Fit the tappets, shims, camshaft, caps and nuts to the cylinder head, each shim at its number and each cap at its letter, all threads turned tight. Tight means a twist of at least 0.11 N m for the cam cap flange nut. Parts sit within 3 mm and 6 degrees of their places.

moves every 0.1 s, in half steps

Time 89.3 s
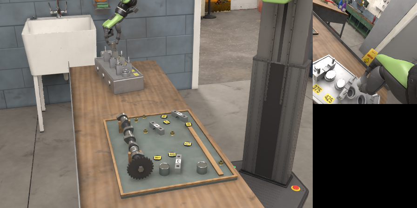C526 R442626696500600499412500452015t515526624i515568625m506544563r490543556e518531716

R500498494
hold
R501500496
hold
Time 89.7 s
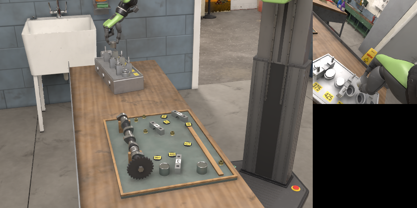C526 R443626697500600500412500453015t515526624i515568625m506544563r490543556e518531718

hold
hold
R503502500
R507508498
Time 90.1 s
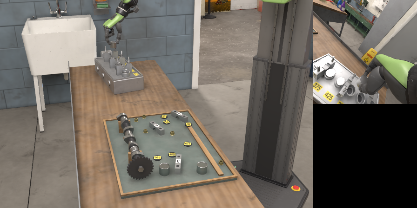C526 R443626697500600500412500453015t515526624i515568625m506544563r490543556e518531718

R511510499
R507508501500502500500
hold
hold
R501498498
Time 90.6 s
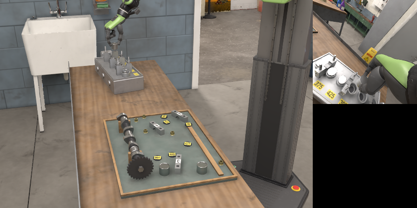C526 R444628698500600500411500454015t515526624i515568625m506544563r490543556e519532718

hold
R501506498e498508499
R501522498e498524499
R500540500e500538500
R499552502e500546500
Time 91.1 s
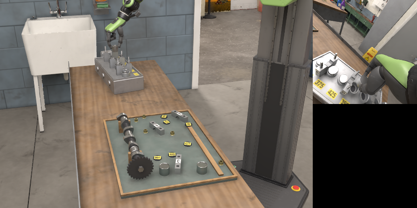C526 R445632697500600500411500454015t515526624i515568625m506544563r490543556e519536718

R497554500e500546500
R498550499e500544500
R498540499e498544499
R498522499e498530499
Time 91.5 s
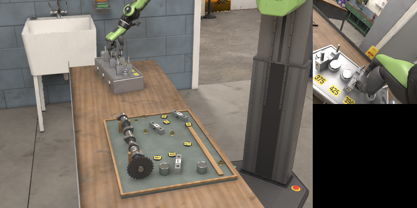C526 R445643697500600500411500454015t515526624i515568625m506544563r490543556e519546719

Re498510499
hold
R503498500
hold
